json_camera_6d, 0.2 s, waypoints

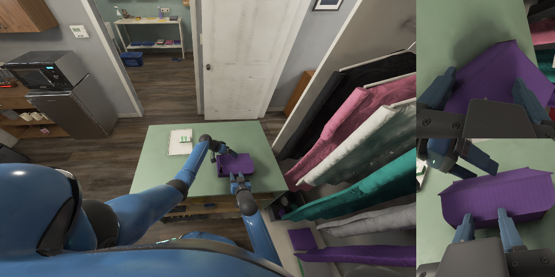R 155 205 783, -5 -36 93, 100 -5 4, 40. L 143 103 907, 71 41 58, 62 4 -78, 92. Base. Camera 1738, 0 -64 -77
{"right": {"position": [0.155, 0.205, 0.783], "rotation": [-0.032, -0.930, -0.365, 0.998, -0.049, 0.039], "gripper": 0.040}, "left": {"position": [0.143, 0.103, 0.907], "rotation": [0.341, -0.912, 0.229, 0.620, 0.035, -0.784], "gripper": 0.092}, "base": [0.000, 0.000, 0.000]}

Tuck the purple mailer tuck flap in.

{"right": {"position": [0.154, 0.205, 0.811], "rotation": [-0.039, -0.985, -0.168, 0.998, -0.045, 0.032], "gripper": 0.040}, "left": {"position": [0.144, 0.109, 0.908], "rotation": [0.342, -0.909, 0.237, 0.619, 0.028, -0.785], "gripper": 0.092}, "base": [0.000, 0.000, 0.001]}
